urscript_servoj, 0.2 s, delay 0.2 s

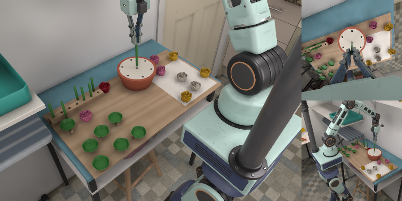R joints 8 32 5 96 -4 52 0, 542 -44 1021, -1 -1 -100, -3 -100 1, 8. Torso joints 428. Base. Camera -146 531 1586, 50 -49 -72, -67 -74 3
servoj([0.1472, 0.5605, 0.0875, 1.6768, -0.0685, 0.9151, 0.0040])
rq_move(240)
set_torso([0.428])
set_base([0.000, 0.000, 0.0000])

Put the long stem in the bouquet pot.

servoj([0.1439, 0.5910, 0.0840, 1.6940, -0.0719, 0.8653, 0.0075])
rq_move(255)
